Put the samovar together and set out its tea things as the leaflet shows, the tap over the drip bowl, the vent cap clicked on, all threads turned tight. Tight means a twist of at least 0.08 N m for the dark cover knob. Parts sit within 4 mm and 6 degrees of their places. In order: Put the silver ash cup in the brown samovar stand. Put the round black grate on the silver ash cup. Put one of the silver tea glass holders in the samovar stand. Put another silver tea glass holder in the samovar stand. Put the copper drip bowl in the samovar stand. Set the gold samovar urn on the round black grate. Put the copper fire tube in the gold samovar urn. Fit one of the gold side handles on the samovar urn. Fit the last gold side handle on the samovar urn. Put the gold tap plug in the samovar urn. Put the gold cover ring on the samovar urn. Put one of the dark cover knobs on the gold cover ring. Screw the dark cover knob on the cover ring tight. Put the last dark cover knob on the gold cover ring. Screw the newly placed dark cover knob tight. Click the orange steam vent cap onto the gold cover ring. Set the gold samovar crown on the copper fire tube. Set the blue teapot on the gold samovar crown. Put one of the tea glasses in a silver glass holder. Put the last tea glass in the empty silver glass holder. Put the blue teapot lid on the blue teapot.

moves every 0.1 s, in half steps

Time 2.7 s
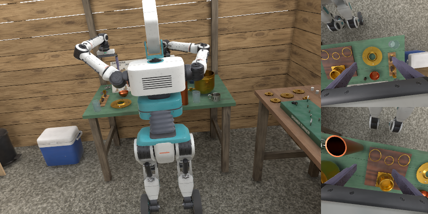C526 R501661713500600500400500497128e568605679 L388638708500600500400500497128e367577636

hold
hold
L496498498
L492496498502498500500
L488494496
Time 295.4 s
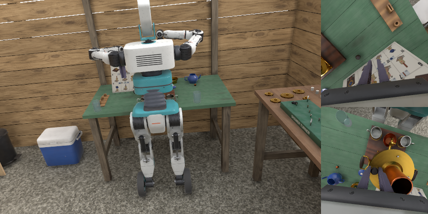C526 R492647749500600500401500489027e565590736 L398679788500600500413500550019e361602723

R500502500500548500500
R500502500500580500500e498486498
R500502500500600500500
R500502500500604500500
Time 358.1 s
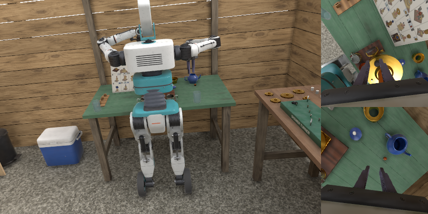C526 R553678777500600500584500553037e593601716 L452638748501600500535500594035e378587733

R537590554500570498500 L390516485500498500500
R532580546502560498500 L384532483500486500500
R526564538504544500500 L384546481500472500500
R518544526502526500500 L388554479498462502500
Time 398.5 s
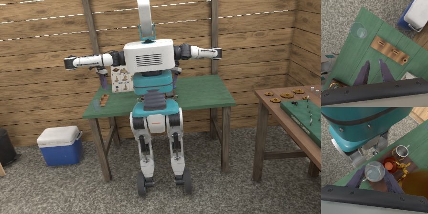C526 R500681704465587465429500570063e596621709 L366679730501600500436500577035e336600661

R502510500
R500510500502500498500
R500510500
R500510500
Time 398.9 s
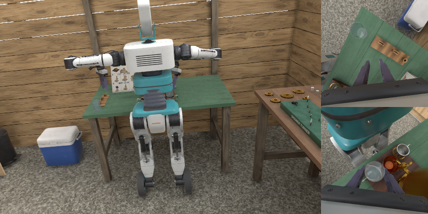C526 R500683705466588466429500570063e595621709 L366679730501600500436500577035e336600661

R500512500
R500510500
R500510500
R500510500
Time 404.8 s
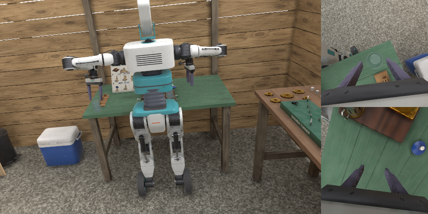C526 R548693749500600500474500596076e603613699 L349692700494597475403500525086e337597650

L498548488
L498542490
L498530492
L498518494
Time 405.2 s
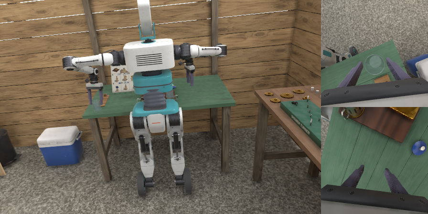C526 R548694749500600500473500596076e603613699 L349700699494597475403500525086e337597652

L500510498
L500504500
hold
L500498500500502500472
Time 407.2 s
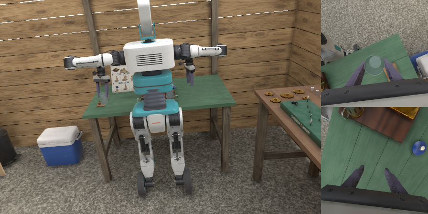C526 R548693749500600500473500596076e603613699 L367687707493597475403500526063e336599659

L614462539
L616464535
L618466529
L620468523
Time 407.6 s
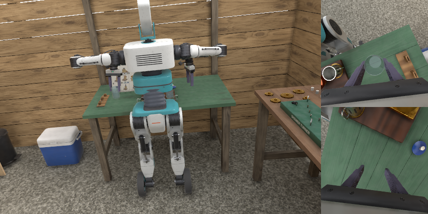C526 R548693749500600500473500596076e603613699 L393679714493597475403499526063e337604682

L622472515500502498500e545514624
L624478507500510498500e563510629
L624484497500532498500e583512633
L622492489498554498500e609512635
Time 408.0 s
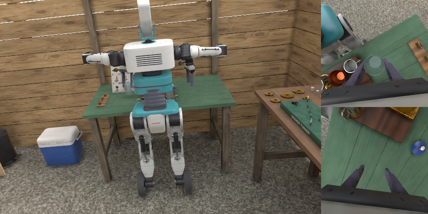C526 R548693749500600500473500596076e603614699 L420675715489597477409499542063e351607711

L620504477500568498500
L614514469500574498500
L598522463500564498500
L580526463500550498500
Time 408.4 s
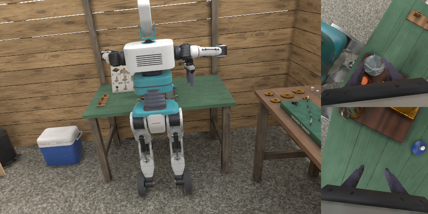C526 R548694749500600500473500596076e603614699 L442678709478597485440499580063e381612735

L556522471500530498500
L532516482498516498500
L514508492
hold
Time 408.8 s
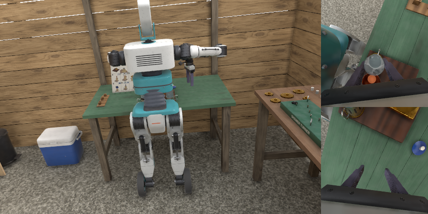C526 R548693749500600500473500596076e603614699 L449681705478597487450500586063e393615739

hold
hold
L500500498
L498502498502500498500
L498504500
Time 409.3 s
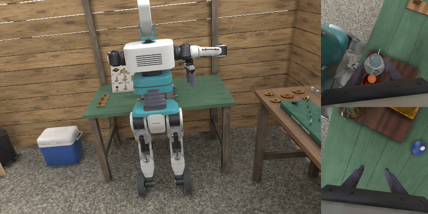C526 R548694749500600500473500596076e603614699 L448682705479597488449500586063e392615739

L498506500502500496500
L500506500
L500508500
L500510500
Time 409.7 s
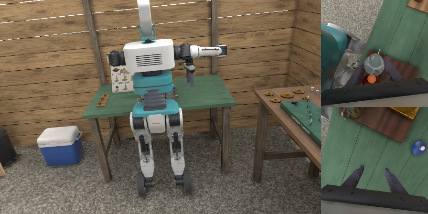C526 R548693749500600500473500596076e603614699 L448684705480597488449500586063e391616738

L500510500
L500510500
L500510500
L500510500
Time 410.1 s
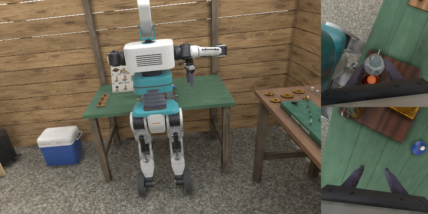C526 R548693749500600500473500596076e603614699 L448686705480597488449500586063e391617738

L500510500
L500510500
L500510500
L500510500
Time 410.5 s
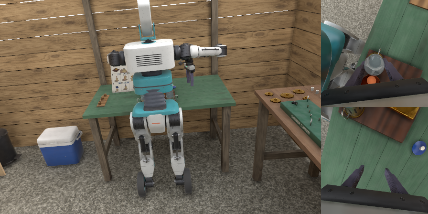C526 R548693749500600500473500596076e603614699 L448688705480597488449500586063e391619737

L500510500
L500510500
L500510500
L500510500
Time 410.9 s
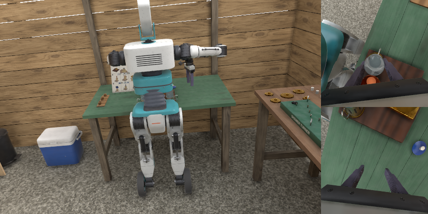C526 R548693749500600500473500596076e603614699 L448690705480597488449500586063e391620737

L500510500
L500510500
L500510500
L500510500
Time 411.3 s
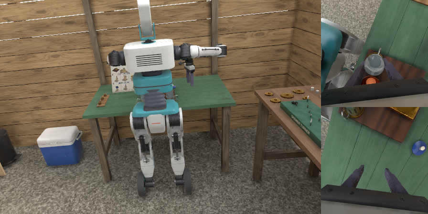C526 R548693749500600500473500596076e603614699 L448693705480597488449500586063e390621737

L500508500
L500508500
L500510500
L500508500
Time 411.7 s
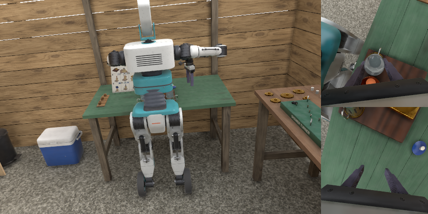C526 R548693749500600500473500596076e603614699 L448695705480597488449500586063e390622736

L500500500
hold
hold
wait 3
L500500500500500500513
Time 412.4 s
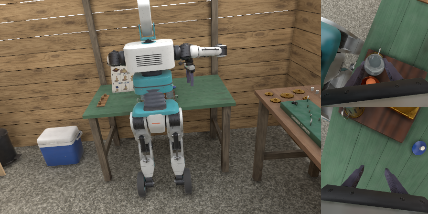C526 R548693749500600500473500596076e603614699 L448695705480597488449500586063e390622736

hold
hold
hold
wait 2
R492500510500500500497 L502488500
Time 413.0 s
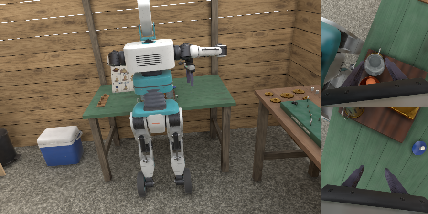C526 R548693749500600500473500596076e603614699 L448695705480597488449500586076e390622736

R482502522500500500474 L506474502
R466504544500502502500 L510454506
R451506565500506506465 L512442508
R435506581500512512500 L504446512
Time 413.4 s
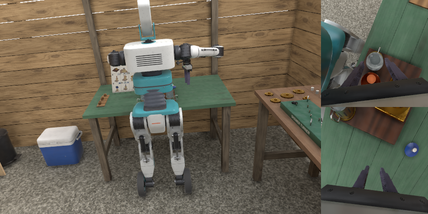C526 R541694758498600500475500597037e597617708 L450686706480597488449500586076e392618738

R423506591500518518500 L490462516
R415506595498522522500 L464476528
R413508595498524524500 L440484543500498500500
R423508585498522522500 L417494551502492500500
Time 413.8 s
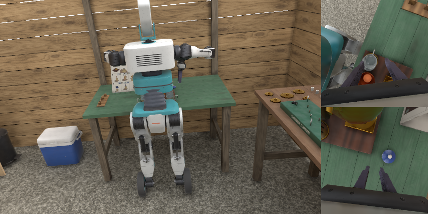C526 R525696775485599499488500599037e583622722 L445680711480597488449500586076e383613736

R437506571500516516500 L401502555506482498500
R457504550500510510500 L395510555512462498500
R474502530 L393518551516446496500
R490502514502502502500 L392526543518434494500
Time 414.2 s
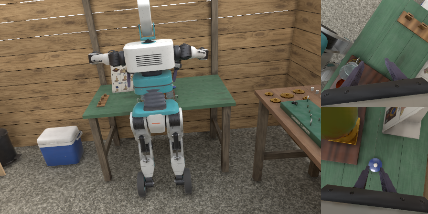C526 R512697789475597499499501600037e573625729 L421681724486599491428496569076e356610717

L390530535518426492500
L390536525516426492500
L392538519512430492500
L402534511510444492500
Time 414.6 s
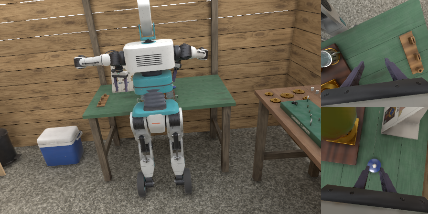C526 R512697789474597500499500600037e573625729 L400688729495600497404496527076e339608689

L418528507508460494500
L442518503504476496500
L466512500502486498500
L484506500
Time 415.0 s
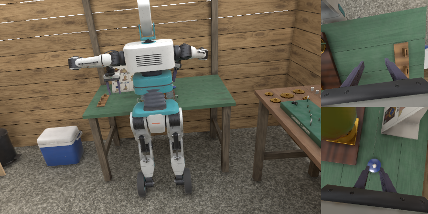C526 R512697789474597500499500600037e573625728 L384693730500600500400500499076e336605675

hold
hold
hold
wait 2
L502500502
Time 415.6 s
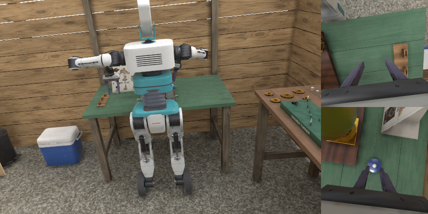C526 R512697789474597500499500600037e573625728 L383694730500600501400500499076e336604675

hold
hold
hold
R498506500
R498514500
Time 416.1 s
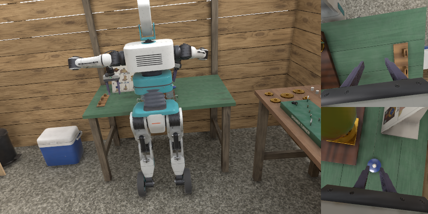C526 R512697789474597500499500600037e573625729 L383694730500600501400500499076e336605675

R494526500
R492536500
R490542498
R490540498
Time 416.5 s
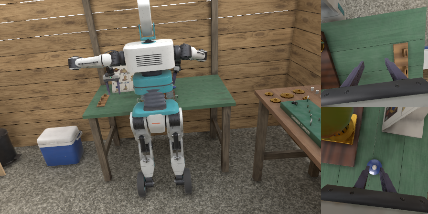C526 R510705789474597500500500600037e571628729 L383694730500600501400500499076e336605675

R492530500
R496520500
R498508500
hold
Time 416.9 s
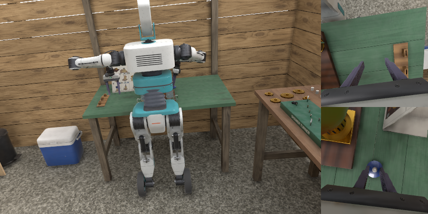C526 R509709789474597500499500600037e569630729 L383694730500600501400500499076e336605675

hold
R500500500500500500474
hold
hold
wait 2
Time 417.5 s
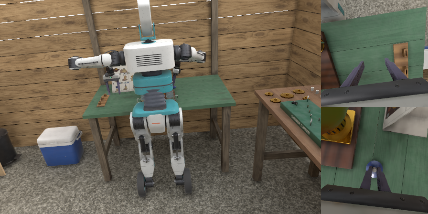C526 R509709789474597500499500600017e569630729 L383694730500600501400500499076e336605675

hold
hold
R500500500500500500493
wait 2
R500486500
R500468500
R500436500
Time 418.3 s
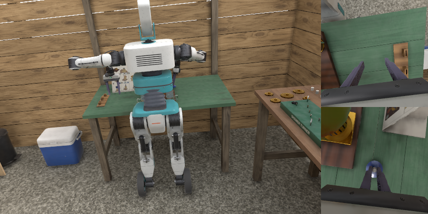C526 R509706789474597500500500600017e570629729 L383694730500600500400500499076e336605675

R498410498
R496388492
R494376488
R490370486
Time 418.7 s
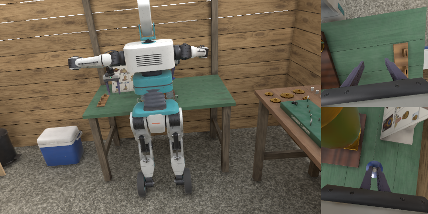C526 R509687788474597500500499600017e574619730 L383694730500600500400500499076e336605675

R488370484
R484370482498504500500
R480370482498506500500
R474372482500508500500
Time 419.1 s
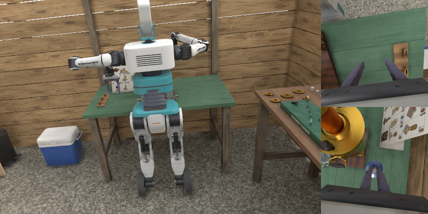C526 R505655784474597501502500600017e574608732 L383694730500600500400500499076e336605675

R472374482500510500500e482434514 Le500500502
R468374480500510500500
R466376478500510500500
R460378474500512500500e468422506
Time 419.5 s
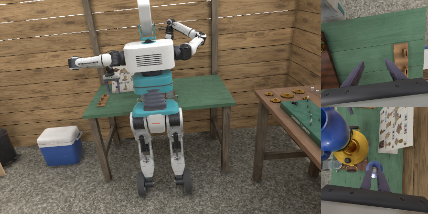C526 R499630780475597503509500600017e569593735 L383694730500600500400500499076e336605675

R456380468500512502500e470404496
R450386461500512500500e466404490
R445394453500512500500e460408486
R439410439500510500500e464418480 L500500500
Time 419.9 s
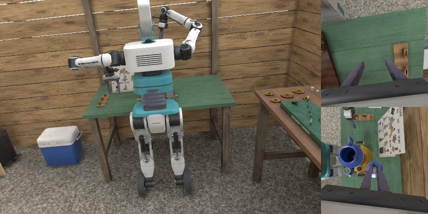C526 R488602771475597505519499598017e561573733 L383694730500600500400500499076e336604675

R437430423500508502500e468438482
R445464415500508502500e482464488
R457496418498506502500e494482492
R473514442
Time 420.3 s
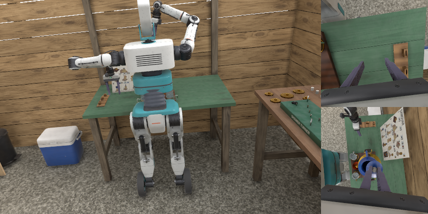C526 R476593753475597507525499597017e557563730 L383694730500600500400500499076e336604675

R488518468498502500500
R496512486
hold
hold
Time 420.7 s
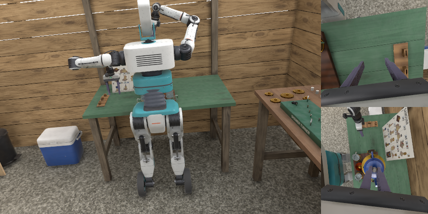C526 R474595749476597506526500597017e557563730 L383694730500600501400500499076e336605675

hold
R502502500
R502506500502500502500
R502508500
R502510500500498502500
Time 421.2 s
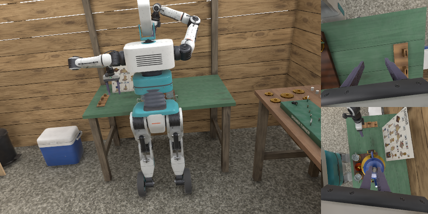C526 R475596749475596507526500597017e558564730 L383694730500600501400500499076e336605675

R500510500
R500508500500500500500
R500508500
R500508500
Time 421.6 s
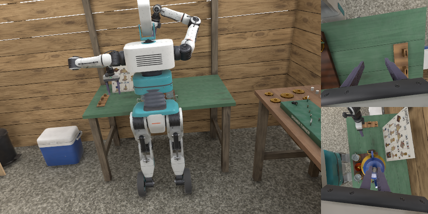C526 R475599749474596507525500597017e559565730 L383694730500600501400500499076e336605675

R500508500
R500508500
R500506500
hold
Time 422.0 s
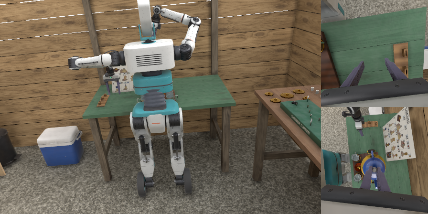C526 R475600749474596507525500597017e559566731 L383694730500600501400500499076e336605675

R500502500
hold
hold
R500502500500500500514
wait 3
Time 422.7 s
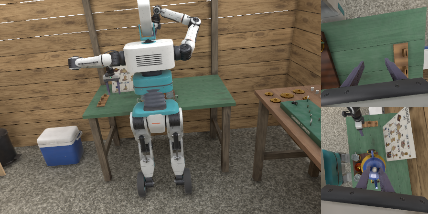C526 R475600749474596507525500597031e559566731 L383694730500600500400500499076e336605675

hold
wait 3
R504488500
R508476498
R512466496
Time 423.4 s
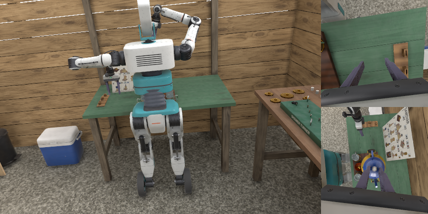C526 R475599749474596507525500597031e559565730 L383694730500600500400500499076e336605675

R520466496
R540482496
R564506495500500500510
R588530495
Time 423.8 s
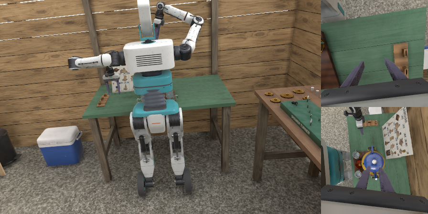C526 R484594748474596507525500597031e566566727 L383694730500600501400500499076e336605675

R600548495500500500520
R602562497
R598574499498504498509
R592584499494512494500e570552453
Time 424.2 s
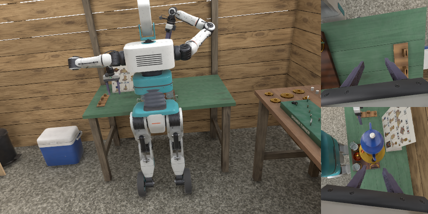C526 R506607747474596508527500596060e585578719 L383694730500600501400500499076e336605675

R586590499490518490500e556540453
R582596501490526486500e544540460
R578598501490530484500e538542464
R576600501490532484500e532540466
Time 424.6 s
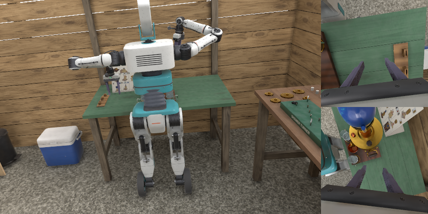C526 R522625748482598505541503591060e597588710 L383694730500600500400500499076e336604675

R572602503492534484500e526534468
R570604503492532484500
R568602503494528484500
R560590501496522488500
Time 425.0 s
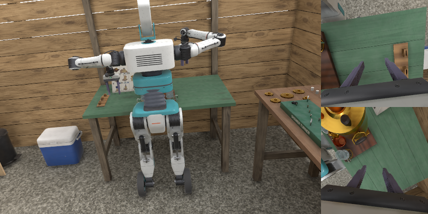C526 R540651748496600501564502577060e602596703 L383694730500600501400500499076e336605675

R548574501498516492500
R534552502500510494500
R520532500
R508514500
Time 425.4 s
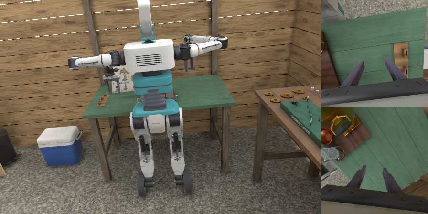C526 R548663749500600500570500571060e604600699 L383694730500600501400500499076e336605675

hold
hold
hold
hold
